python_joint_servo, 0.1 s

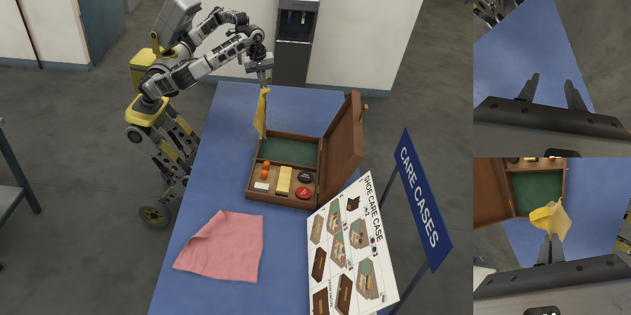R joints 128 31 -98 62 110 -102 -71, 529 -211 303, 23 6 -97, -94 -24 -23, 3. L joints 123 68 -95 121 110 -94 22, 362 246 162, 16 -11 -98, 56 83 0, 50. Torso joints 280. Base. Camera 690 -1477 1037, -15 73 -66, 97 23 3
right.servo_j([2.237, 0.533, -1.713, 1.087, 1.920, -1.786, -1.233])
right.gripper.move(0.003)
left.servo_j([2.148, 1.178, -1.656, 2.120, 1.924, -1.649, 0.380])
left.gripper.move(0.050)
torso.move(0.280)
base.move(0.000, 0.000, 0.000)

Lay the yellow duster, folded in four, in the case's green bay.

right.servo_j([2.209, 0.522, -1.725, 0.999, 1.851, -1.731, -1.224])
right.gripper.move(0.000)
